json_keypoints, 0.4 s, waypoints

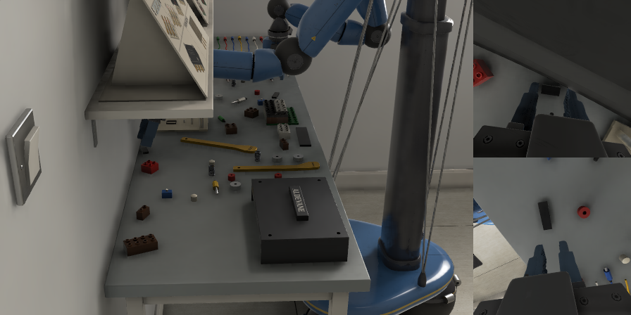R 279 -241 839, 0 0 -100, 96 -29 0, 22. L 680 222 819, 33 9 -94, 27 -96 0, 40. Base. Camera 501 1831 1505, -4 -91 -42, -100 4 -1
{"right": {"points": [278.6, -241.0, 959.3, 258.6, -234.5, 839.3, 299.1, -247.0, 839.4]}, "left": {"points": [640.5, 211.0, 931.5, 687.9, 193.2, 818.7, 671.9, 251.0, 818.7]}, "base": [0.0, 0.0, 0.000]}

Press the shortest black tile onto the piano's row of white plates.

{"right": {"points": [278.2, -240.9, 959.5, 258.2, -234.4, 839.5, 298.7, -246.9, 839.6]}, "left": {"points": [640.4, 210.9, 927.5, 688.1, 193.5, 814.7, 671.7, 251.2, 814.8]}, "base": [0.0, -0.1, 0.000]}
